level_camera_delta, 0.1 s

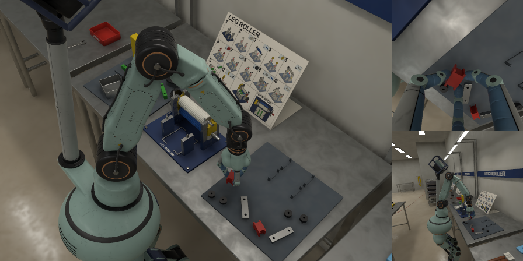R 128 1148 800, 1 100 0, 90 -1 -44, 28, tips 0 -24 147, 18 12 146, -17 12 145. Base. Camera 2076, 0 75 66, 100 0 0

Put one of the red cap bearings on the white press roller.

R497476523500465500485t500507497i497496499m502497499 B500500500
